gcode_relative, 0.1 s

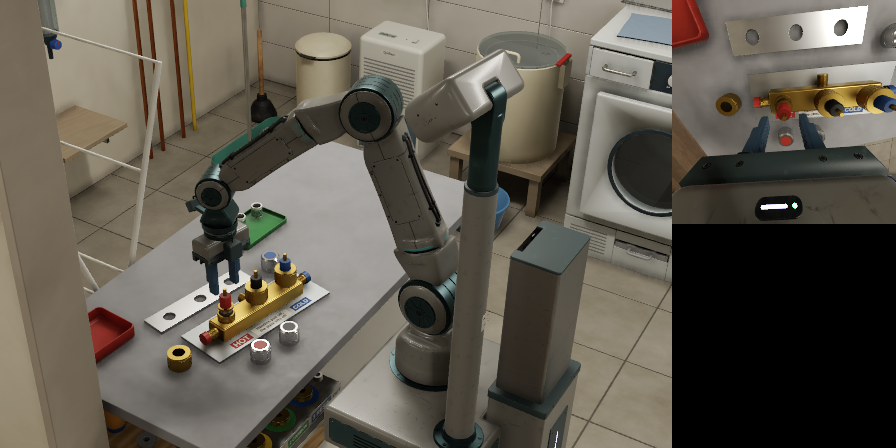R 477 113 134, -1 0 -100, -17 -99 0, 42. Base. Camera -638 1404 1387, 46 -70 -55, -84 -55 0

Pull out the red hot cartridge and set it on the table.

G91 G1 X0.2 Y0.2 Z-10.0 A0.0 B0.0 C0.0 S36.2
